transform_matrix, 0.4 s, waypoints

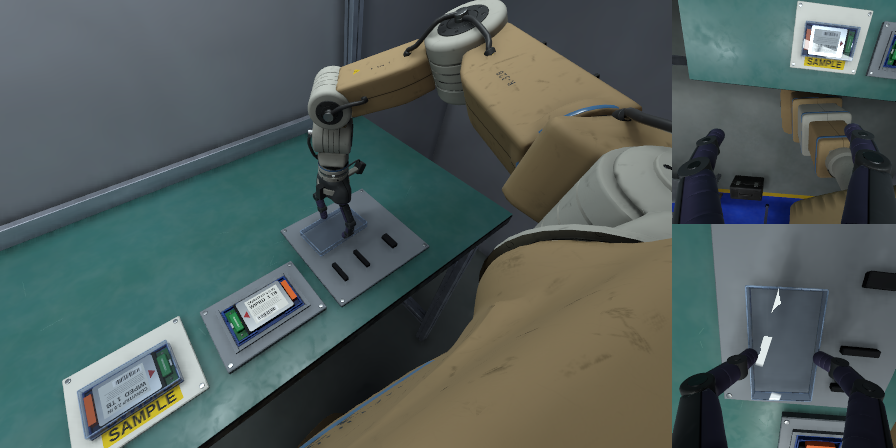R 419 -395 37, 0 0 -100, -100 9 0, 60, tips 0 -37 146, 0 40 146. L 284 212 272, 0 0 -100, 0 -100 0, 126, tips 0 75 146, 0 -74 147. Base. Camera 74 -57 577, 47 -47 -75, -70 -71 0
right matrix: -0.088 -0.996 -0.002 0.419 -0.996 0.088 -0.002 -0.395 0.002 0.002 -1.000 0.037; gripper: 0.060; thumb: 0.000 -0.037 0.146; index: 0.000 0.040 0.146
left matrix: 1.000 0.000 -0.002 0.284 0.000 -1.000 0.002 0.212 -0.002 -0.002 -1.000 0.272; gripper: 0.126; thumb: 0.000 0.075 0.146; index: 0.000 -0.074 0.147
base: 0.000 0.000 0.000

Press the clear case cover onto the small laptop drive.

right matrix: -0.102 -0.995 -0.002 0.406 -0.995 0.102 -0.001 -0.325 0.001 0.001 -1.000 0.075; gripper: 0.045; thumb: 0.000 -0.025 0.144; index: 0.000 0.021 0.143
left matrix: 1.000 0.000 -0.002 0.283 0.000 -1.000 0.002 0.212 -0.002 -0.002 -1.000 0.272
